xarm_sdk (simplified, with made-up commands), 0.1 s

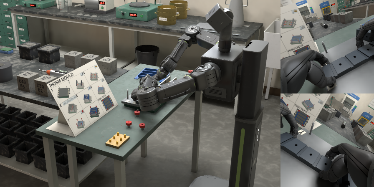R 491 -22 860, 0 21 -98, 100 0 0, 34, tips 12 16 104, 20 62 105, 4 62 105, -9 35 47, -18 35 43. L 490 113 859, 0 -38 -93, -100 0 0, 33, tips 13 -17 104, 20 -63 105, 5 -62 105, -8 -36 47, -18 -35 43. Base. Camera -494 1892 1815, 44 -80 -41, -88 -48 -1
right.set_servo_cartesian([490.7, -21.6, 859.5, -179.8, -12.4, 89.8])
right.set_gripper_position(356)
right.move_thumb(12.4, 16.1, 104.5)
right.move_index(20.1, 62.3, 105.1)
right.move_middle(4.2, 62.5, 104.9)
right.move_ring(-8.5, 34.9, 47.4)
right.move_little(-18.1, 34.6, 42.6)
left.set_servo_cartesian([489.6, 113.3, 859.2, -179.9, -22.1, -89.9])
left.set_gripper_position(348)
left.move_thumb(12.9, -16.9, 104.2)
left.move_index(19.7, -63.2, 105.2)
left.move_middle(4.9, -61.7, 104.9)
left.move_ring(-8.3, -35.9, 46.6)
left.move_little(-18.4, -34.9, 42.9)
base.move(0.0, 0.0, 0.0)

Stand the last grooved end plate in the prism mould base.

right.set_servo_cartesian([490.1, -21.9, 859.4, -180.0, -12.5, 89.8])
right.set_gripper_position(201)
right.move_thumb(16.6, 52.7, 89.5)
right.move_index(18.1, 43.0, 99.3)
right.move_middle(4.1, 44.3, 97.9)
right.move_ring(-8.6, 35.0, 47.2)
right.move_little(-17.5, 34.2, 43.1)
left.set_servo_cartesian([489.4, 113.0, 857.9, -179.9, -22.0, -89.9])
left.set_gripper_position(210)
left.move_thumb(12.9, -15.9, 104.2)
left.move_index(19.7, -64.2, 105.2)
left.move_middle(4.9, -62.7, 105.0)
left.move_ring(-8.3, -36.0, 46.3)
left.move_little(-17.8, -34.1, 43.5)
base.move(0.0, -0.1, 0.0)
